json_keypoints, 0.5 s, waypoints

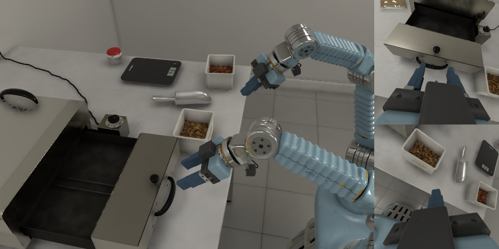R 507 -85 1014, 60 1 -80, 54 -75 39, 0. L 616 262 1002, 78 7 -62, 8 -100 -1, 55. Camera 450 804 1668, 20 -72 -67, -97 -23 -5
{"right": {"points": [435.4, -86.1, 1109.9, 501.5, -77.3, 1009.6, 512.3, -92.2, 1017.4]}, "left": {"points": [521.9, 254.3, 1076.4, 618.6, 224.9, 1001.6, 612.7, 299.7, 1002.2]}}

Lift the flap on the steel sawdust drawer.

{"right": {"points": [465.1, -49.5, 1099.9, 549.9, -26.4, 1017.6, 562.1, -37.4, 1029.5]}, "left": {"points": [571.5, 267.2, 1049.6, 682.4, 240.1, 996.9, 675.3, 314.8, 996.9]}}
